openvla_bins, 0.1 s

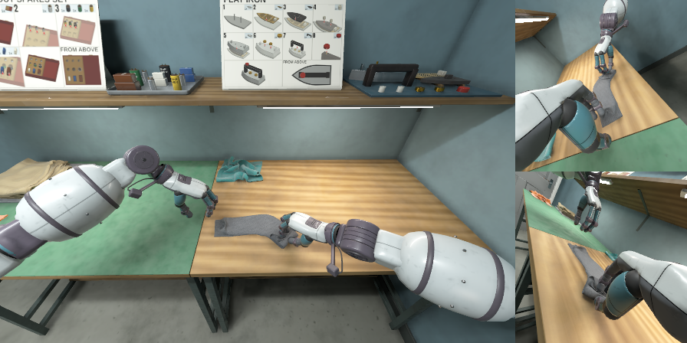R 112 233 685, -26 58 77, -66 -69 30, 13, tips 22 44 150, 30 76 153, 6 80 153. L -207 143 680, 3 79 61, -99 12 -10, 44, tips 21 -26 153, 30 -91 155, 6 -90 155. Base. Head 0 37. Camera 1403, 0 -80 -60

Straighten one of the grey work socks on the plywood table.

127 128 128 128 128 128 8 128 128 128 128 127 129 128 128 128 128 128 128 128 128 128 96 128 128 128 128 128 128 128 128 128 128 128 128 128 128
